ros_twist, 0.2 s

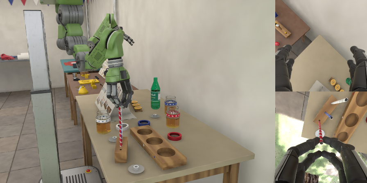R 209 -719 257, 9 -12 -99, 94 35 4, 2, tips 18 -9 147, 18 10 148, -18 7 146, -18 -5 146. L 551 380 416, 51 13 -85, 63 -73 26, 126, tips 18 74 147, 18 -74 147, -18 -74 147, -18 74 147. Base. Camera -25 -1591 543, 32 91 -25, 94 -33 -1

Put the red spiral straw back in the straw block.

right_twist: {linear: {x: 0.004, y: 0.002, z: -0.039}, angular: {x: 0.00, y: 0.00, z: 0.00}}
right_gripper: {position: 0.000}
right_thumb: {thumb_x: 0.000, thumb_y: 0.000, thumb_z: 0.000}
right_index: {index_x: 0.000, index_y: 0.000, index_z: 0.000}
right_middle: {middle_x: 0.000, middle_y: 0.000, middle_z: 0.000}
right_ring: {ring_x: 0.000, ring_y: 0.000, ring_z: 0.000}
left_twist: {linear: {x: 0.000, y: 0.000, z: 0.000}, angular: {x: 0.00, y: 0.00, z: 0.00}}
left_gripper: {position: 0.126}
left_thumb: {thumb_x: 0.000, thumb_y: 0.000, thumb_z: 0.000}
left_index: {index_x: 0.000, index_y: 0.000, index_z: 0.000}
left_middle: {middle_x: 0.000, middle_y: 0.000, middle_z: 0.000}
left_ring: {ring_x: 0.000, ring_y: 0.000, ring_z: 0.000}
cmd_vel: {linear: {x: 0.000, y: 0.000}, angular: {z: 0.00}}
